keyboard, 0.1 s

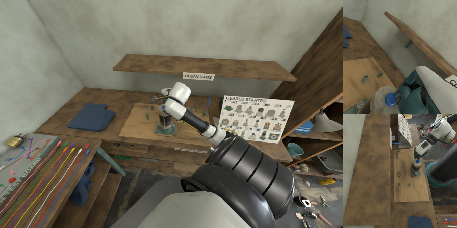R -36 448 500, -11 98 19, -34 -22 92, 0, tips 21 44 80, 17 47 124, 6 44 74, -10 40 66, -23 38 60. Base. Head -43 47. Camera 728, 0 73 68, 100 0 0

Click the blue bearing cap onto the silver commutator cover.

> i2 e4 j1
